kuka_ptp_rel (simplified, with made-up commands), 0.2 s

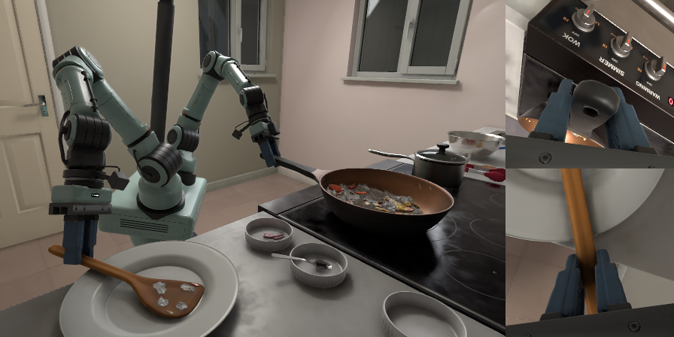R joints 14 -42 -56 124 -58 41 150, -95 -588 957, 1 -44 -90, -27 -87 42, 17. L joints -41 20 12 109 -35 31 43, 289 -175 1009, 32 -47 -82, 53 81 -26, 37. Torso joints 280. Camera 198 -1053 1277, 3 95 -31, 100 -2 2

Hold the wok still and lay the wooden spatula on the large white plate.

R: PTP_REL {A1 0.01, A2 0.05, A3 0.00, A4 0.05, A5 -0.05, A6 -0.04, A7 0.08}
R: GRIP(0.0)
L: PTP_REL {A1 0.06, A2 0.04, A3 0.00, A4 0.02, A5 0.02, A6 -0.06, A7 -0.04}
L: GRIP(26.9)
